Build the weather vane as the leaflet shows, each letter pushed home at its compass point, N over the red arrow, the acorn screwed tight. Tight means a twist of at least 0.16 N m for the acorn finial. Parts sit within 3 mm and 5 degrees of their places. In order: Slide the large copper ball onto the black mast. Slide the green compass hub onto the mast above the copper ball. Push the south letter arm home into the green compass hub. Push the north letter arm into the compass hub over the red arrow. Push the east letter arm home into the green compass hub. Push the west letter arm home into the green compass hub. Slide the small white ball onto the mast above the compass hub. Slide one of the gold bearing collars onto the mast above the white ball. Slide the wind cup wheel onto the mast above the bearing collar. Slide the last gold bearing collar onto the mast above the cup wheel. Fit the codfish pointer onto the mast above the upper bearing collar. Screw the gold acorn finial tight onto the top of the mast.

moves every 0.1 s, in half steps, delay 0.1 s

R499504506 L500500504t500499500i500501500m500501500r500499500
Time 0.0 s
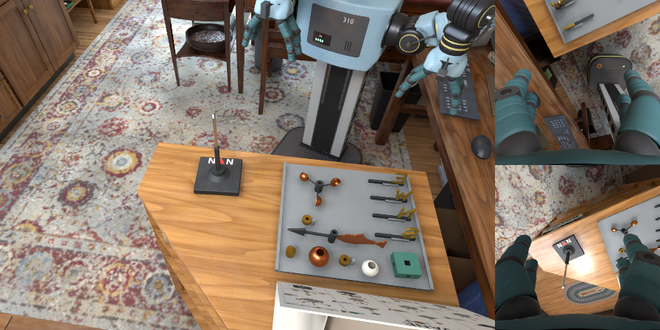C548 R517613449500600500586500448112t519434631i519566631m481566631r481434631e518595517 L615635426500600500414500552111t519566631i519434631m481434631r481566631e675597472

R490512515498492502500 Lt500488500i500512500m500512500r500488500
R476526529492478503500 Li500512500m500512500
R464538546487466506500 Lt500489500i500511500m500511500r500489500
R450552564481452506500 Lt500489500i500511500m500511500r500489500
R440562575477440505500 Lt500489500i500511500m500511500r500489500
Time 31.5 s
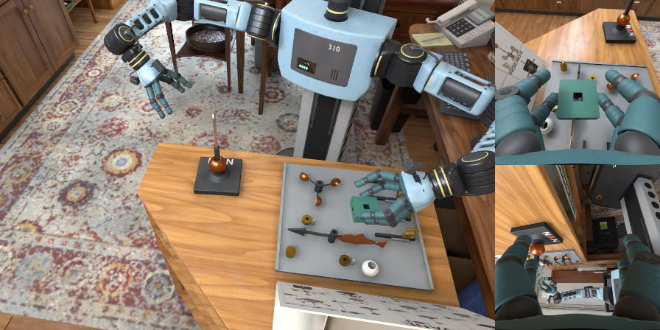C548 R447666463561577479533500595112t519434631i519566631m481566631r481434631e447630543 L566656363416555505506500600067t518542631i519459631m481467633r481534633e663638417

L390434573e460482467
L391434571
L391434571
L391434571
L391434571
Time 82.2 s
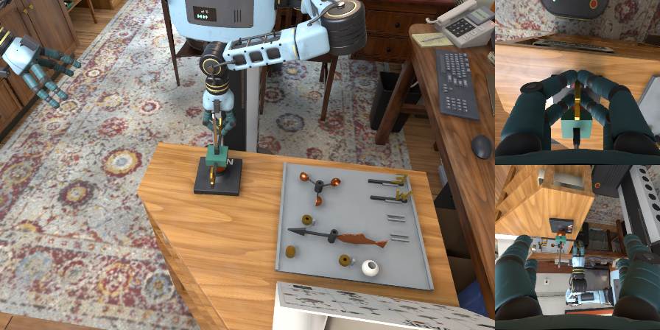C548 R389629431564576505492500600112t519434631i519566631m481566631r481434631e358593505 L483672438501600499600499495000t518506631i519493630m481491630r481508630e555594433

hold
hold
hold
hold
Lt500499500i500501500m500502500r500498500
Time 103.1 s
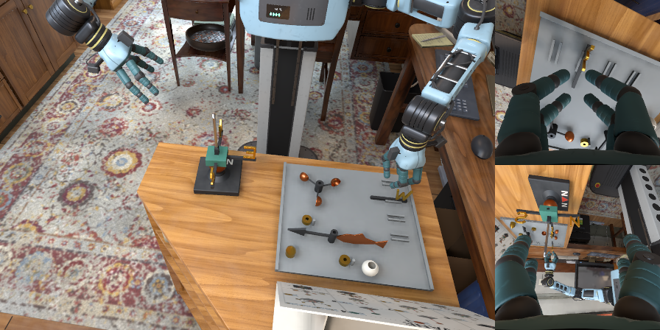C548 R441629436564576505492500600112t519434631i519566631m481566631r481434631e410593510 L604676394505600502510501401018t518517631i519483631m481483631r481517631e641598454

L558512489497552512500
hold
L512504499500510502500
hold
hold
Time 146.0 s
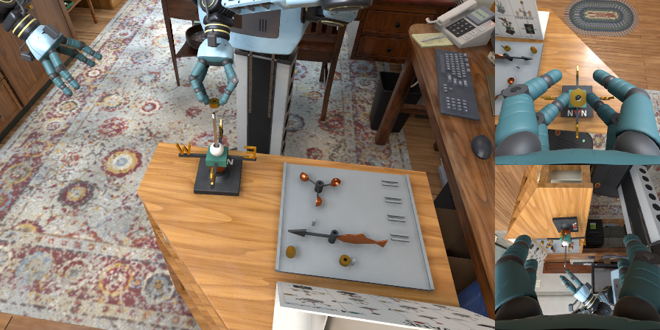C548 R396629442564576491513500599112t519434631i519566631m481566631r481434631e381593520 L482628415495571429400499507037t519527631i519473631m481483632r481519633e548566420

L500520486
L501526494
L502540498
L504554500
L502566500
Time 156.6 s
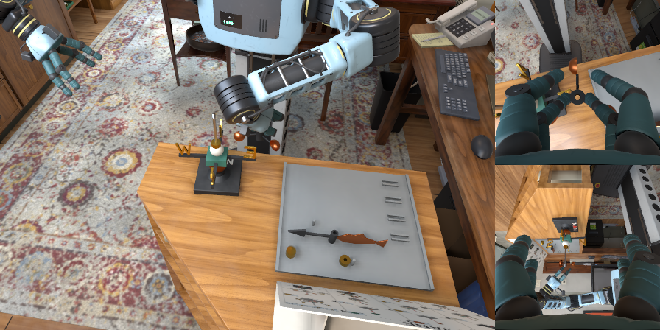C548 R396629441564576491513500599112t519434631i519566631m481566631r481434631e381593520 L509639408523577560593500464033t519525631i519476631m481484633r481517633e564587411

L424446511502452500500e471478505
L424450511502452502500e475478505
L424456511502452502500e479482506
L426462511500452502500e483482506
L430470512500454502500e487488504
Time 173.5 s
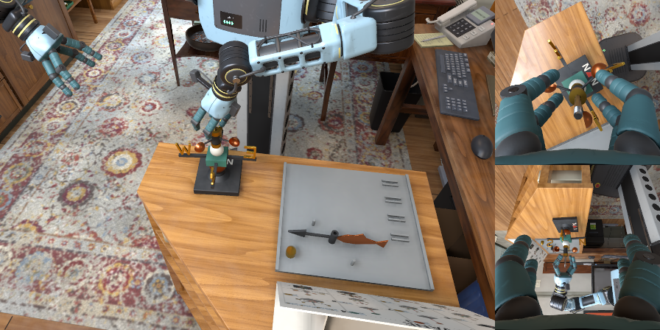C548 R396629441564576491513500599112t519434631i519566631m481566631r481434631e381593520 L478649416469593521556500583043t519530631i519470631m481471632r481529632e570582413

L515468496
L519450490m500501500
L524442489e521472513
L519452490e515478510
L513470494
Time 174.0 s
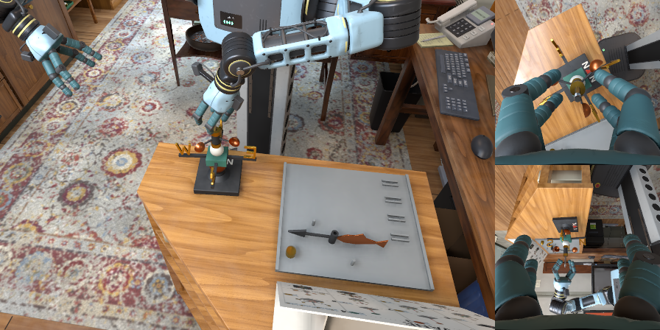C548 R396629441564576491513500599112t519434631i519566631m481566631r481434631e381593520 L481642414469593521556500583040t519528631i519472631m481472631r481528631e573580414

hold
L504496500
hold
hold
hold
hold
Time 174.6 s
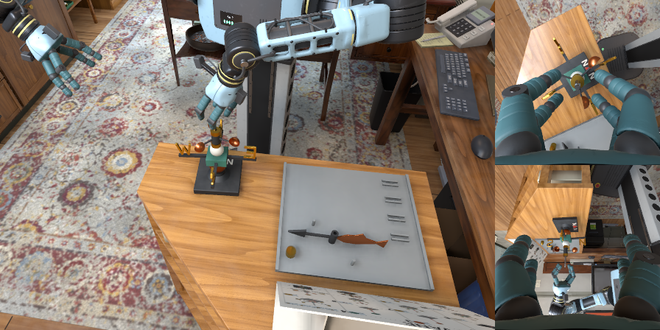C548 R396629441564576491513500599112t519434631i519566631m481566631r481434631e381593520 L482638414469593521556500583040t519528631i519472631m481472631r481528631e574578414

L526484485498496498500t500497499i500505499m500505499r500496499
L550470468497492494500t500488497i500518495m500518495r500482495
L579470449493488491500t500496499i500507499m500507499r500494499
L598486437493484489500t500487497i500519494m500519494r500481494e562496522
L607510433492482487500t500502501i500494502m500494502r500505502e562504522
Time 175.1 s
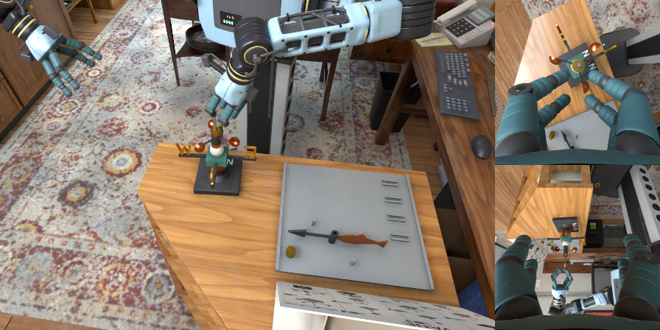C548 R396629441564576491513500599112t519434631i519566631m481566631r481434631e381593520 L492634407471594517551500586019t519520629i519484629m481485629r481516628e582577417

L609530429494482485500t500503502e560510521
L607546431494482485500t500506502e554518519
L607558431494484485500e550522518
L605564434494484485500e544524516
L605568434494484485500e540526515
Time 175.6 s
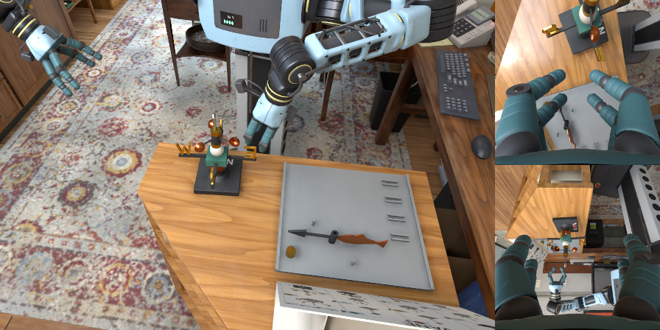C548 R396629441564576491513500599112t519434631i519566631m481566631r481434631e381593520 L511641393478597510541500591029t519523631i519477631m481477631r481522631e592580420

L603568434494482485500e533524512
L603570434494482485500e529524512
L603570434494482485500e523524509
L603570434494484485500
L603568434494484485500
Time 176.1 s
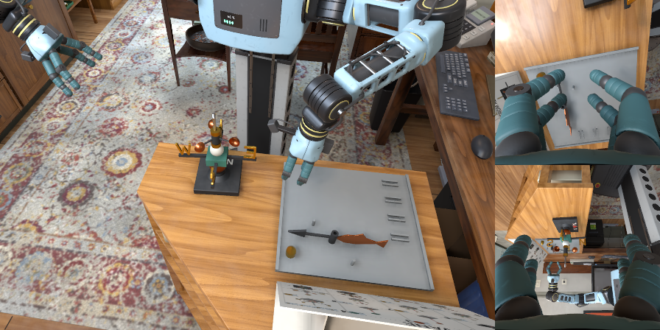C548 R396629441564576491513500599112t519434631i519566631m481566631r481434631e381593520 L534656378487599504529500596030t519523631i519477631m481477631r481522631e600587423

L603568434496484485500e512536501
L603568434496484485500e504534497
L601568434496484485500e499530494
L594566439496484485500e491520491
L583558446496486487500e489518491
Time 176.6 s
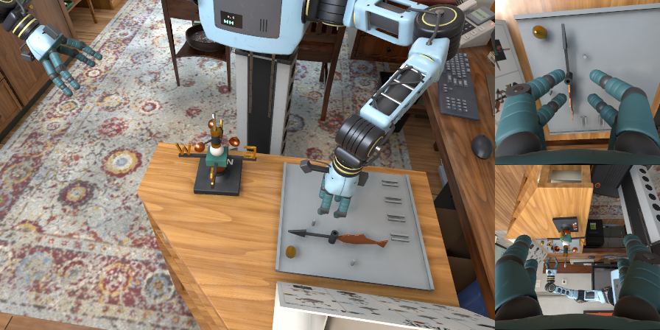C548 R396629441564576491513500599112t519434631i519566631m481566631r481434631e381593520 L552668366495600502519499598030t519523631i519477631m481477631r481522631e601592423

L559540465e491516491
hold
L513508496498498498500
hold
hold
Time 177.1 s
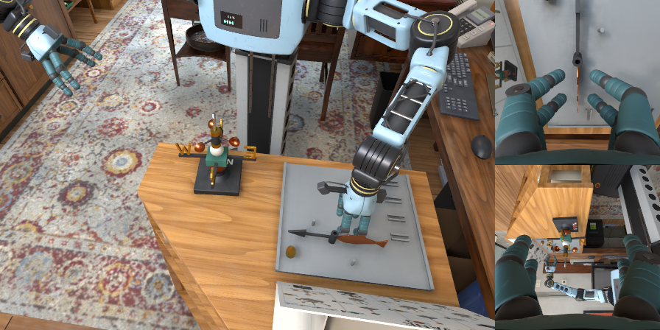C548 R396629441564576491513500599112t519434631i519566631m481566631r481434631e381593520 L562674360499600500514500599030t519523631i519477631m481477631r481522631e600595422

hold
hold
L500502500
L498502502
hold
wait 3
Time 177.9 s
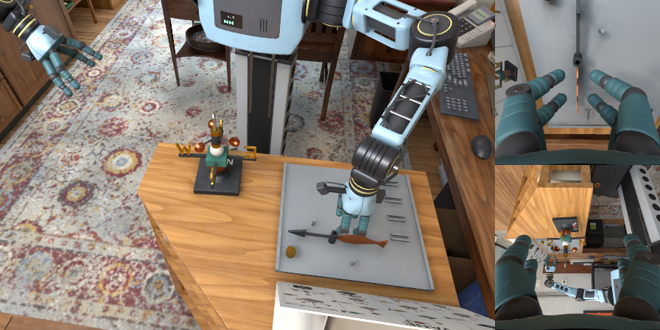C548 R396629441564576491513500599112t519434631i519566631m481566631r481434631e381593520 L561674360500600500514500599030t519523631i519477631m481477631r481522631e600595422

L502522502
L502540502
L502556502
L502560502
L502558502
L502550502
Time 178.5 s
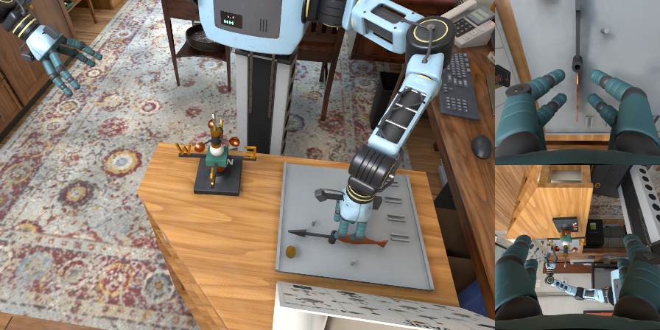C548 R396629441564576491513500599112t519434631i519566631m481566631r481434631e381593520 L561681360500600500514500599030t519523631i519477631m481477631r481522631e598598421

L502542502
L502534502498498498500
L502524502
hold
L500504502500500500500
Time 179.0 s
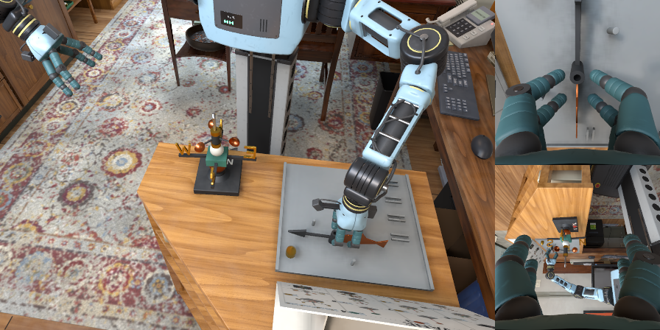C548 R396629441564576491513500599112t519434631i519566631m481566631r481434631e381593520 L561689360500600500513500599030t519523631i519477631m481477631r481522631e596601419

hold
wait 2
Lt500496500i500505500m500504500r500496500
hold
Lt500496500m500505500r500496500
Lt500496500i500505500m500504500r500496500
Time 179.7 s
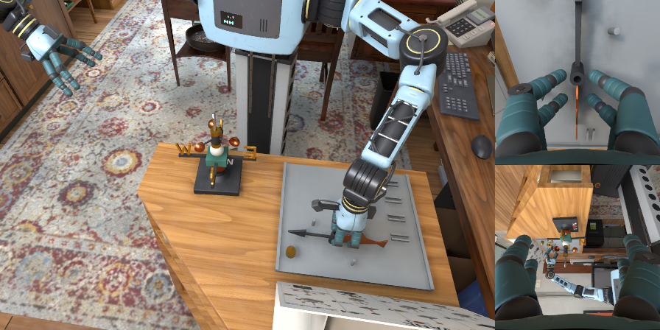C548 R396629441564576491513500599112t519434631i519566631m481566631r481434631e381593520 L561690360501600500513500599024t519520631i519480631m481479631r481520631e596601419

Lt500496500i500504500m500504500r500496500
Lt500496500i500505500m500504500r500496500
Lt500496500i500505500m500504500r500496500
Lt500501500i500499500m500504500r500496500
Li500499500m500504501r500496501
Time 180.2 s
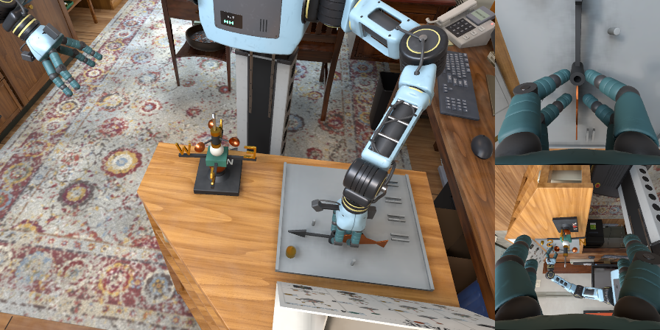C548 R396629441564576491513500599112t519434631i519566631m481566631r481434631e381593520 L561690360501600500513500599015t519515631i519484631m481485631r481515631e596601419

Lm500504500r500496500
Lm500505500r500496500
Lm500506500r500495500
Lm500505500r500495500
Li500502500m500501500r500499500
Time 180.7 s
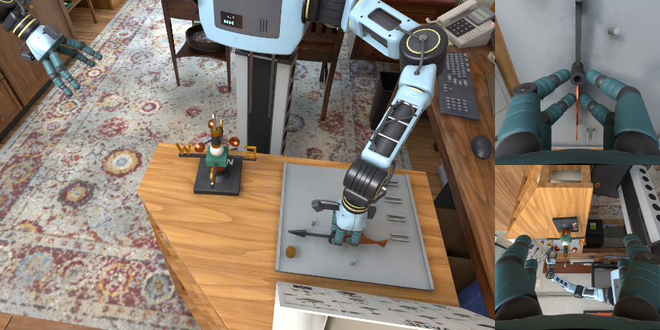C548 R396629441564576491513500599112t519434631i519566631m481566631r481434631e381593520 L561690360501600500513500599017t519517631i519483631m481492632r481509631e596601419

Lt500490496i500517493m500515492r500486492
Lt500480491i500530484m500528481r500472482
Lt500474486i500537475m500536471r500464472
Li500536476m500535473r500465474
Lt500476487
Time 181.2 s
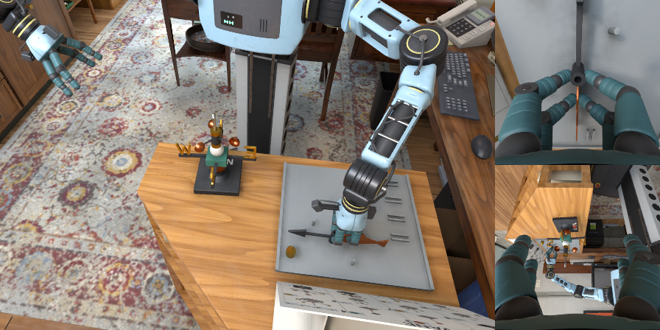C548 R396629441564576492513500599112t519434631i519566631m481566631r481434631e381593520 L561690360501600500513500599011t519514630i519487630m481494630r481507630e596601419

Lr500466474
hold
Lt500479489i500533479m500532477r500468477
Lt500484493i500526486m500525484r500475484
hold
Lt499484493
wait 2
L500476502
L493450507
L473426521e515466510
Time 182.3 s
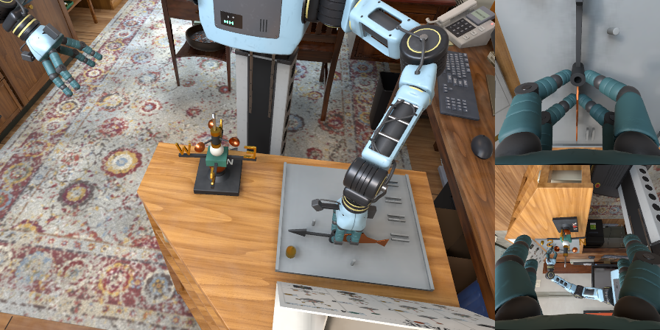C548 R396629441564576492513500599112t519434631i519566631m481566631r481434631e381593520 L561687360501600500513500599011t518514630i519486630m481494630r481507630e597600420

L449418536e511458509
L427416550500498500500t500481491i500530482m500529480r500472481
L417418556t500479489i500533479m500532477r500469477
L410420560t500476488i500536476m500535474r500466474
L410420561500498500500
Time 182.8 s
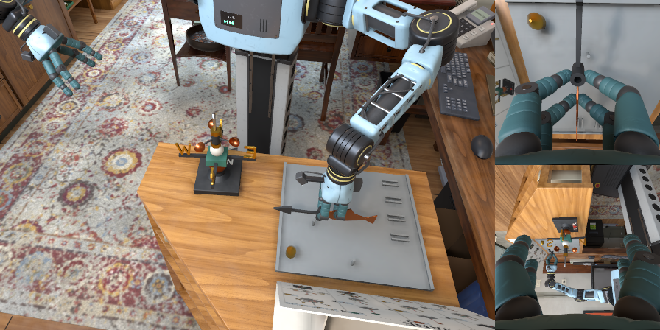C548 R396629441564576492513500599112t519434631i519566631m481566631r481434631e381593520 L549672368501600499512501599011t519514630i519487630m481494630r481506630e599594421

L410420563t500477488e475460491
L410420563500498500500
L408422563502498500500
L408422561
L410422561502498500500
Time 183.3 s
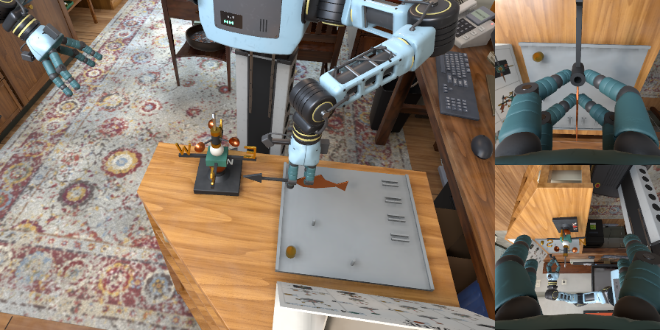C548 R396629441564576492513500599112t519434631i519566631m481566631r481434631e381593520 L531655380501600499511501599011t519514630i519487630m481494630r481506630e595587420

L410422563e445454487
L410424563500496500500e439452488
L407426565e433450490
L405430565e427454491
L403434567502498500500e420456492
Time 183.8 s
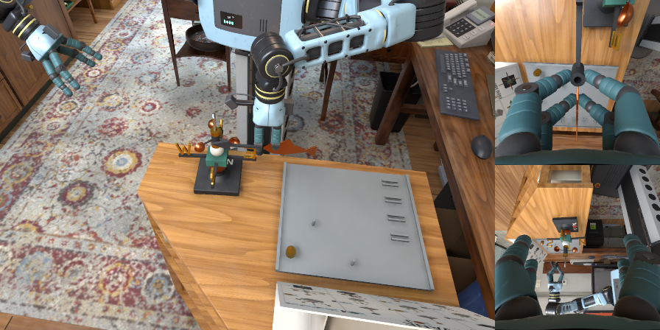C548 R396629441564576492513500599112t519434631i519566631m481566631r481434631e381593520 L511639393502600499509501600011t519514630i519487630m481494630r481506630e585578418

L401440566502498500500e416460496
L401446568e411462499
L405456565500498500500e413468503
L416464558e421472506
L445478542500498502500
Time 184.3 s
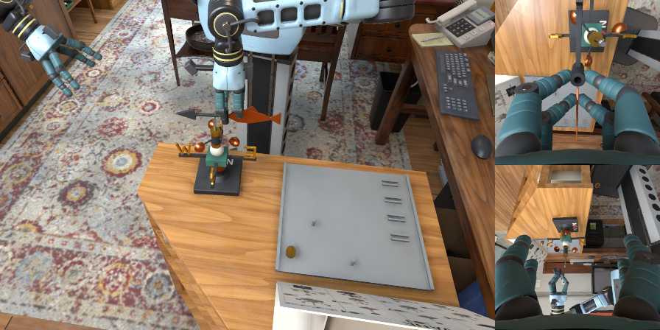C548 R396629441564576492513500599112t519434631i519566631m481566631r481434631e381593520 L491628406502600500508500600011t519514630i519487630m481494630r481506630e568570417

L471490523
L493498509
hold
hold
hold
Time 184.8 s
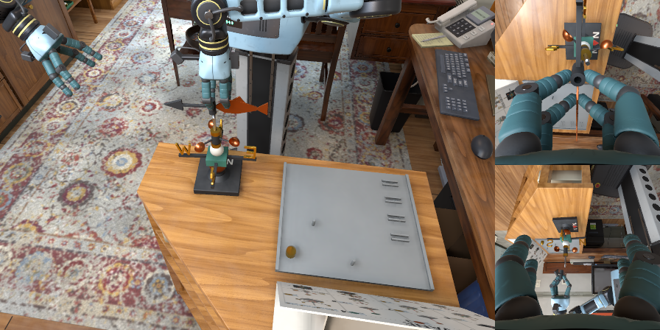C548 R396629441564576491513500599112t519434631i519566631m481566631r481434631e381593520 L486626409502600500507500600011t519514630i519487630m481494630r481506630e561568417

hold
hold
L504500500
L506500501
Lt499477488i501536475r501466475
hold
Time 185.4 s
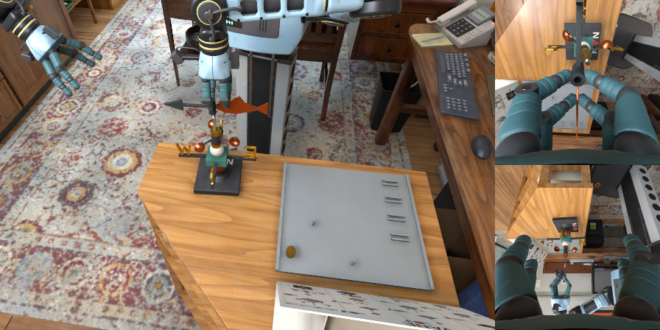C548 R396629441564576491513500599112t519434631i519566631m481566631r481434631e381593520 L486626409502600500507500600011t519514630i519487630m481494630r481506630e561568417

hold
L503504512
L504508521498498502500
L503512527
L505514525
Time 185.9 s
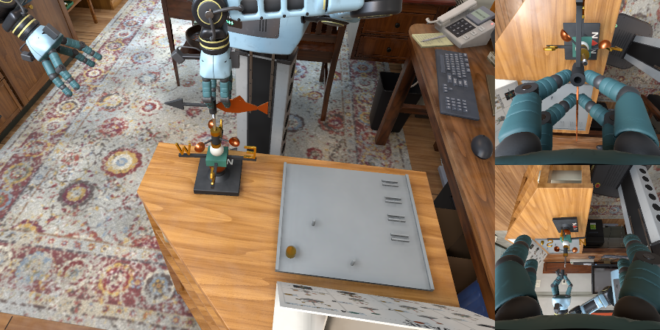C548 R396629441564576491513500599112t519434631i519566631m481566631r481434631e381593520 L486626411501600499507501600011t518514630i519487630m481494630r481506630e561568417

L504518517
L503520508
L503522504
L502522502
L502516502
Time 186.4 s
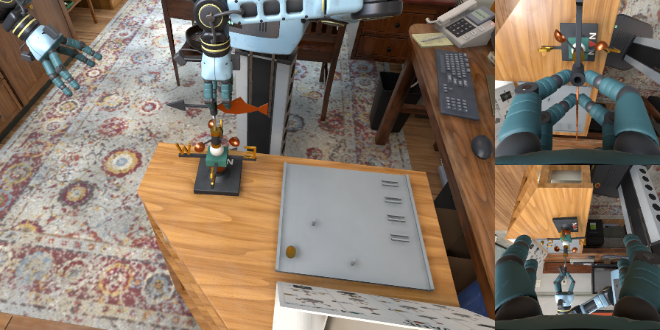C548 R396629441564576491513500599112t519434631i519566631m481566631r481434631e381593520 L486630414501600499506501600011t518514630i519487630m481494630r481506630e562568417

hold
hold
hold
L504502500t500493500i500515496m500518490r500483490
Lt500488500i500509499m500493499r500506499
Lr500506499
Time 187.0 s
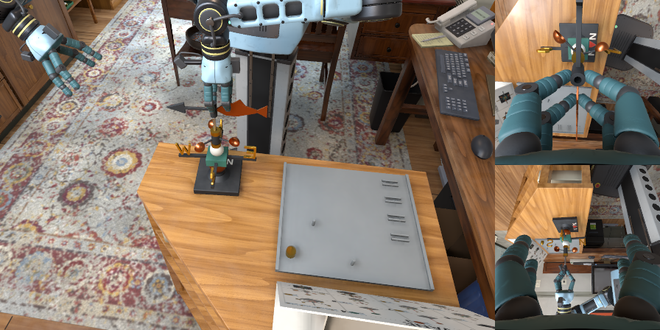C548 R396629441564576491513500599112t519434631i519566631m481566631r481434631e381593520 L486631414501600499506501600012t518515631i519486631m481493630r481507630e562569417

Lm500494499r500506499
Lt500490498i500514496m500492500r500508500
Lt500491499m500492502r500506501
Lt500490499m500495502
hold
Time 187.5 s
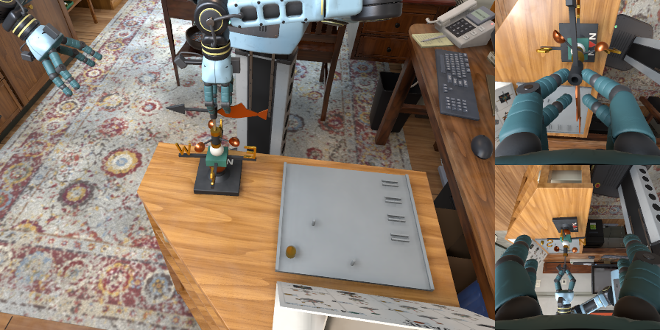C548 R396629442564576491513500599112t519434631i519566631m481566631r481434631e381593520 L486631414501600499506501600012t519512634i519484634m481484630r481516629e562569417

hold
hold
L504510500
L504518500
L504526500
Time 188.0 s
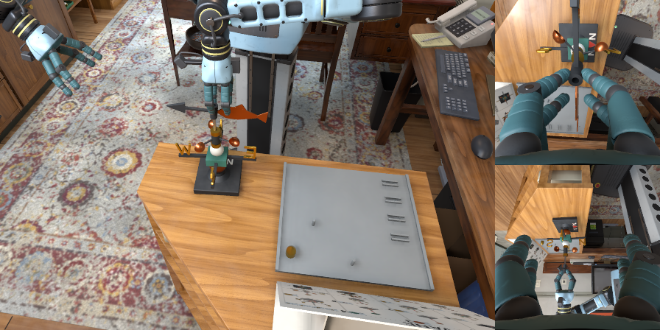C548 R396629442564576491513500599112t519434631i519566631m481566631r481434631e381593520 L486632414501600499506501600011t519511635i519484634m481481631r481517630e562569417

L504530499
L506532499498500500500
L506534499
L508534499
L508534497
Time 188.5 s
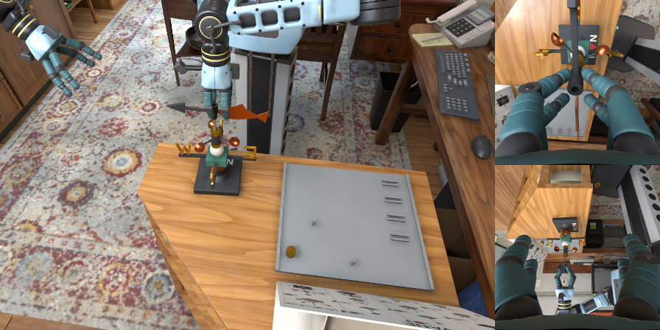C548 R396629442564576491513500599112t519434631i519566631m481566631r481434631e381593520 L485636414500600498507502600009t519511635i519485633m481481631r481517630e562571416

L508532497e494502499
L508530499
L510528499
L508526499
L508520499
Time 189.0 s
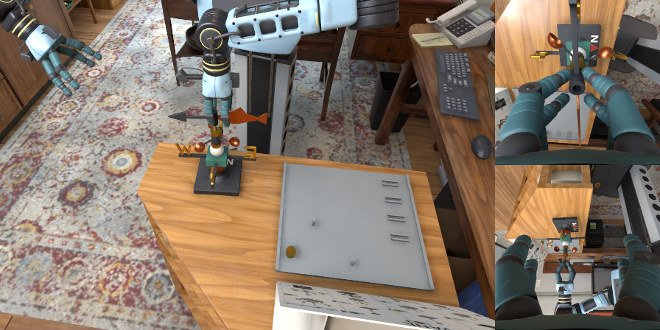C548 R396629442564576491513500599112t519434631i519566631m481566631r481434631e381593520 L485641414500600498507502600010t520512636i519486633m481481631r481517630e561572415

hold
hold
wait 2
L510510499
L510514499
L510518499
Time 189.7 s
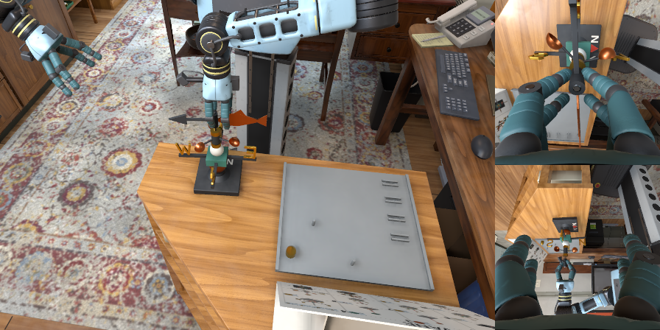C548 R396629442564576491513500599112t519434631i519566631m481566631r481434631e381593520 L485643414500600498506502600010t520512636i519486633m481481631r481517630e561573415

L508520499
L508520499
L510520499
hold
hold
